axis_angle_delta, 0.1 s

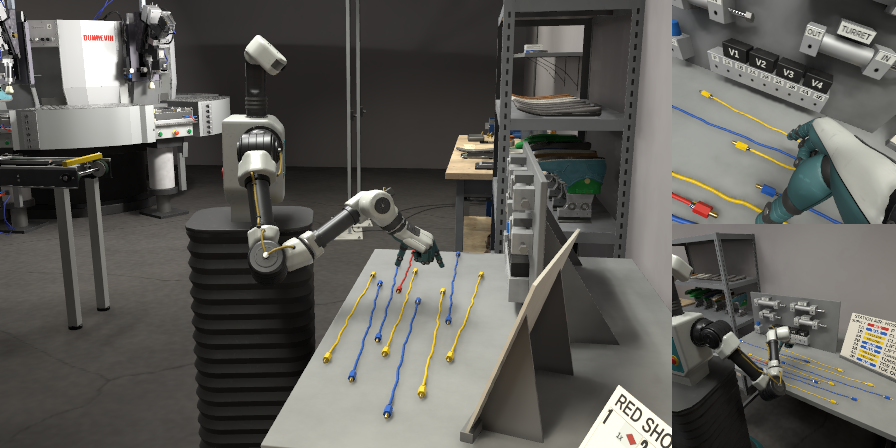R 449 -285 116, 8 37 -93, 98 -22 0, 72, tips 15 -12 123, 15 106 124, 6 43 74, -10 40 66, -21 39 60. Base. Camera 203 -2121 651, 1 97 -22, 100 -2 -1

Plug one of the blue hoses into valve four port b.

position: 0.0 0.1 -0.8; rotation: -0.96 -0.27 -0.03 0.1; gripper: 6.2; thumb: 0.0 1.0 0.2; index: 0.0 -1.0 0.2; middle: 0.0 0.0 0.0; ring: 0.0 0.0 0.0; little: 0.0 0.0 0.0
base: 0.0 0.0 0.0
